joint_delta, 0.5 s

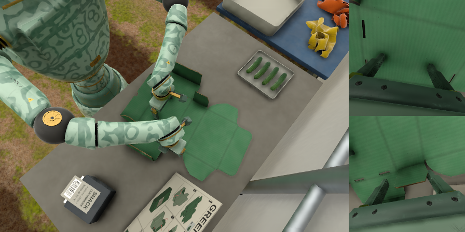R joints 90 13 -103 54 117 -86 -23, 604 -124 47, 0 0 -100, 100 0 0, 92. L joints 84 11 -102 81 102 -87 100, 481 16 15, 1 0 -100, 2 -100 0, 104. Torso joints 298. Base. Camera 709 -260 813, -19 31 -93, 84 54 1

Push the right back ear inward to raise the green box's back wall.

R491466512435506488454500 L489496497488491507490501 B500500500
